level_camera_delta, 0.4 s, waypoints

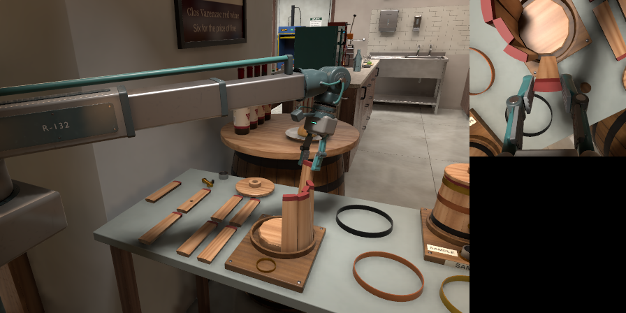R 199 340 824, -24 96 -17, -57 1 82, 35. Base. Camera 557, -1 36 93, 100 2 0

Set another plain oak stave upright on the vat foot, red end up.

R502506495500500500491 B500500500
